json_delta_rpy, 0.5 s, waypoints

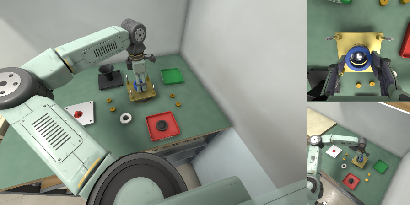R 697 -74 84, 0 0 -100, -100 -5 0, 66. Base. Head -15 52. Camera 229 -20 519, 60 -16 -79, -26 -96 0

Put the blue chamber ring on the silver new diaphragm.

{"arm": {"position": {"x": -0.2, "y": -0.6, "z": -13.1}, "rotation": {"roll": 0.2, "pitch": 0.4, "yaw": -0.2}, "grip": 0.49}, "base": {"forward": -0.4, "left": 0.1, "turn_left": 0.0}, "head": {"pan": 0.2, "tilt": -0.6}}
